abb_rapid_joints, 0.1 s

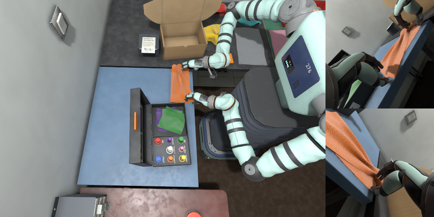R joints 36 53 -69 122 20 -105 119, 439 -220 24, 31 -24 -92, 94 -8 34, 29, tips 13 19 104, 18 60 105, 3 60 105. L joints 40 28 -71 110 3 -76 92, 432 -21 25, 40 -13 -91, -82 39 -42, 28, tips 13 -19 105, 18 -60 105, 3 -60 105. Torso joints 265. Base. Camera 601 379 870, -2 -39 -92, -100 1 2
T_ROB_R: MoveAbsJ [36.3,52.9,-69.2,122.0,20.3,-105.0,118.7], vmax, fine, tool0;
T_ROB_R: g_MoveTo 28.9;
T_ROB_R: Set_thumb [13.0,18.5,104.0];
T_ROB_R: Set_index [18.0,59.9,105.0];
T_ROB_R: Set_middle [3.5,60.2,105.0];
T_ROB_L: MoveAbsJ [39.6,28.0,-71.3,110.2,3.1,-76.1,92.4], vmax, fine, tool0;
T_ROB_L: g_MoveTo 28.3;
T_ROB_L: Set_thumb [12.6,-18.8,104.6];
T_ROB_L: Set_index [17.8,-59.7,105.1];
T_ROB_L: Set_middle [3.3,-59.6,105.3];
Set_torso [265.0];
Set_base [0.0,0.0,0.0];

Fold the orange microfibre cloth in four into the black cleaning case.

T_ROB_R: MoveAbsJ [34.4,53.2,-69.0,123.9,19.6,-106.6,119.2], vmax, fine, tool0;
T_ROB_R: g_MoveTo 28.7;
T_ROB_R: Set_thumb [12.4,17.8,104.2];
T_ROB_R: Set_index [18.1,59.8,105.0];
T_ROB_R: Set_middle [3.8,60.6,104.7];
T_ROB_L: MoveAbsJ [38.2,27.7,-71.5,111.7,2.3,-77.6,92.4], vmax, fine, tool0;
T_ROB_L: g_MoveTo 28.7;
T_ROB_L: Set_thumb [12.4,-18.7,104.7];
T_ROB_L: Set_index [17.3,-60.2,105.6];
T_ROB_L: Set_middle [3.3,-59.5,105.3];
Set_base [-0.1,0.0,0.0];
